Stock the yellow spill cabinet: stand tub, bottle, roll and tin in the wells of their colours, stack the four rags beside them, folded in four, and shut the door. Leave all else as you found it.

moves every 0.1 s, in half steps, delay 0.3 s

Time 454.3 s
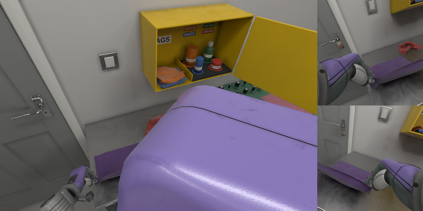C544 R496677344464593499462486591000t513548623i523550626m504554628r487547621e598642312 L438675320526593525538514409000t515459625i522449626m508451625r487453622e389636224

hold
hold
hold
hold
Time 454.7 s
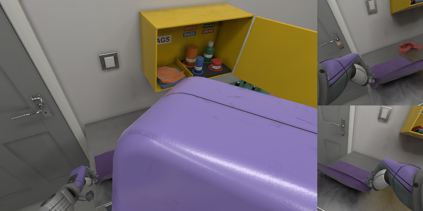C544 R496677344464593499462486591000t513548623i523550626m504554628r487547621e598641313 L438675320527593525538514409000t515459625i522449626m508451625r487453622e388636225

R494502516495500496500 L492502517494500499500
R488504532491500494500 L486504533489500498500
R484504544488500493500 L484504544485500496500
R484504544486502493500 L484504544485500496500
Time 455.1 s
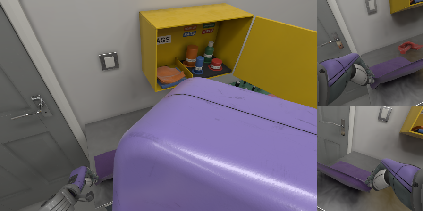C544 R496677344464593499462486591000t513548623i523550626m504554628r487547621e597642314 L438675320527593525538514409000t515459625i522449626m508451625r487453622e388636225

R484504540486502493500 L483504543487500495500
R484506537487500492500 L484506540488500496500
R485510539487500492500 L484510540486502497500
R485512539487500492500 L485512539485502496500
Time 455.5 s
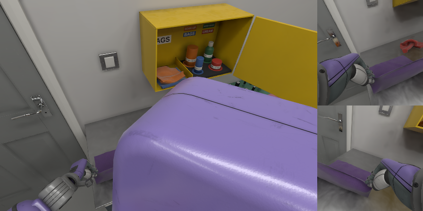C544 R493678352468594490462497593000t513548623i523550626m504554628r487547621e591642319 L435676328529594515538503408000t515459625i522449626m508451625r487453622e390637235

R484514540486500493500 L484514540484500494500
R484516537486500493500 L482516538485500496500
R486518536487500492500 L482518538485500496500
R486520533487500492500 L484520537485500496500
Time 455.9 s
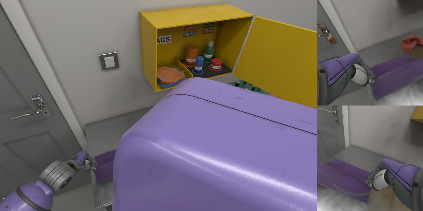C544 R490680359473595482462506592000t513548623i523550626m504554628r487547621e585642322 L432678335532595507538494408000t515459625i522449626m508451625r487453622e391638242

R486522533487500492500 L486524536484500498500
R486524533489500491500 L486526533484500498500e518494545
R487526531489500491500 L485528532486500497500
R488526529489500491500 L485526532486500497500
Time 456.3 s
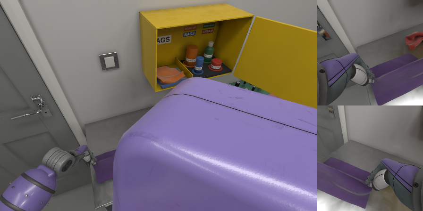C544 R487684366479593471462519591000t513549622i522550626m504554629r487547621e574643327 L429682343535593495537481409000t515459625i522449626m508451625r487453622e396639253

R489530527489500491500 L488530529486500497500
R489526527490500492500 L490528528487502499500
R491526523492500491500 L490530524488502501500
R490526521493498493500 L490530524488502501500
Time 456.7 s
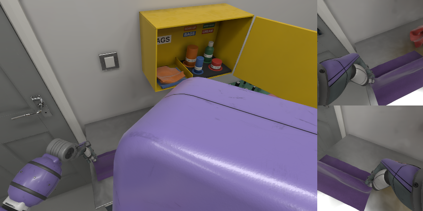C544 R484689372485592463463530588000t513548622i522550626m504554629r487547621e564642330 L426688350537592485536471412000t515459625i522449626m508451625r487453622e401638263

R492528520493498493500 L490532521488500501500
R494528516493500493500 L492528520490500499500
R495516511497500495500 L496516512
hold
